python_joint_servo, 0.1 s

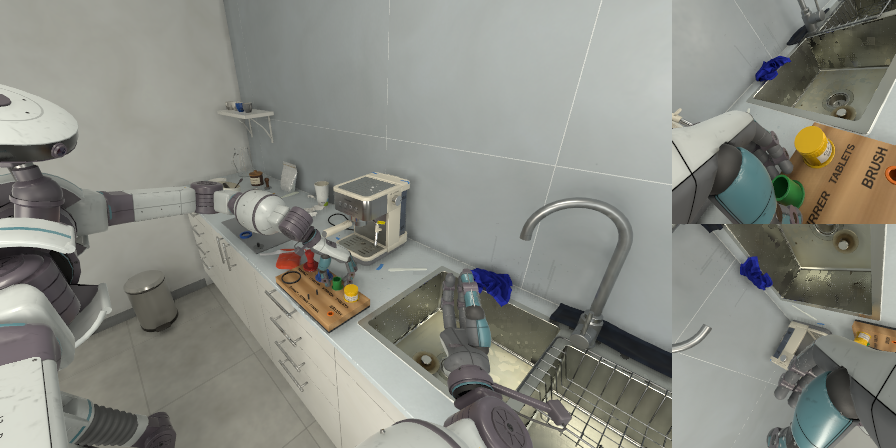R joints 115 91 -111 89 25 54 -117, 682 -590 325, 52 48 70, 47 53 -71, 36, tips 21 30 153, 34 86 155, 9 86 155. L joints 97 21 -87 99 47 -67 53, 721 -149 60, 0 3 -100, -87 50 1, 42, tips 22 -27 154, 34 -89 155, 9 -89 154. Torso joints 488. Base. Camera 217 -811 696, 55 71 -45, 77 -63 -5
right.servo_j([2.002, 1.593, -1.943, 1.553, 0.440, 0.940, -2.044])
right.gripper.move(0.036)
right.move_thumb(0.021, 0.030, 0.153)
right.move_index(0.034, 0.086, 0.155)
right.move_middle(0.009, 0.086, 0.155)
left.servo_j([1.701, 0.360, -1.515, 1.724, 0.822, -1.177, 0.928])
left.gripper.move(0.042)
left.move_thumb(0.022, -0.027, 0.154)
left.move_index(0.034, -0.089, 0.155)
left.move_middle(0.009, -0.089, 0.154)
torso.move(0.488)
base.move(0.000, 0.000, 0.000)

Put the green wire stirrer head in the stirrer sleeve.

left.servo_j([1.702, 0.360, -1.513, 1.725, 0.824, -1.179, 0.927])
left.move_thumb(0.022, -0.026, 0.153)
left.move_index(0.034, -0.088, 0.155)
